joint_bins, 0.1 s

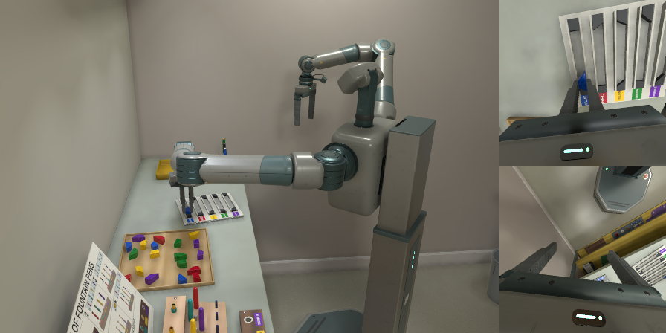R joints -18 132 29 116 -52 78 -141, 469 -359 304, 0 0 -100, 0 100 0, 128. L joints 93 40 -102 89 -88 80 11, 668 261 35, 0 0 -100, -62 -79 0, 19. Torso joints 647. Base. Camera -452 1459 886, 52 -77 -38, -83 -56 0

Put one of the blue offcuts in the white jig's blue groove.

128 128 128 128 128 128 128 255 128 128 128 128 128 128 128 58 128 128 128 128
